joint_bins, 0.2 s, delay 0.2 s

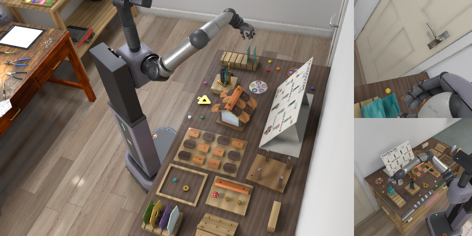R joints 142 32 30 84 -80 -56 70, 606 -249 213, 1 1 -100, 84 -54 0, 14, tips 13 26 105, 20 52 105, 5 53 105, -8 33 55. Torso joints 738. Base. Camera -558 -1381 1527, 31 56 -77, 78 -61 -13

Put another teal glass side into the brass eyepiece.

116 118 125 118 133 119 151 45 128 128 128 128 128 128 128 128 128 128 128 128 128 128 128 128
